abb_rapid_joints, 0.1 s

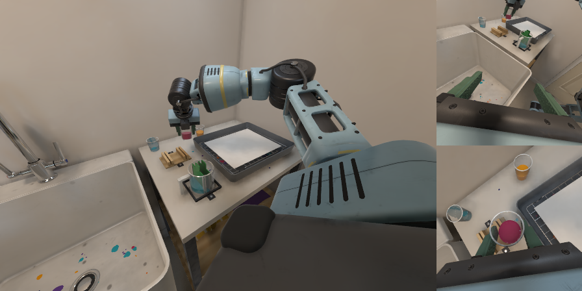R joints -15 126 44 90 -95 72 76, 608 -481 123, 35 -34 -87, -71 -70 -1, 49. L joints 76 30 -17 125 -90 86 -11, 448 86 165, 14 -86 -50, -99 -16 1, 110. Torso joints 332. Base. Head -58 32. Camera 186 -76 405, 46 -72 -52, -84 -54 0
T_ROB_R: MoveAbsJ [-15.2,125.5,43.5,90.4,-95.2,71.9,76.5], vmax, fine, tool0;
T_ROB_R: g_MoveTo 48.6;
T_ROB_L: MoveAbsJ [76.2,29.9,-17.4,125.5,-90.1,86.3,-11.4], vmax, fine, tool0;
T_ROB_L: g_MoveTo 110.0;
Set_torso [332.3];
Set_base [0.0,0.0,0.0];
Set_head [-57.6,31.6];

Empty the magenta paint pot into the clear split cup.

T_ROB_R: MoveAbsJ [-10.0,123.3,43.8,97.8,-89.3,78.5,79.3], vmax, fine, tool0;
T_ROB_R: g_MoveTo 45.7;
Set_head [-57.4,31.7];
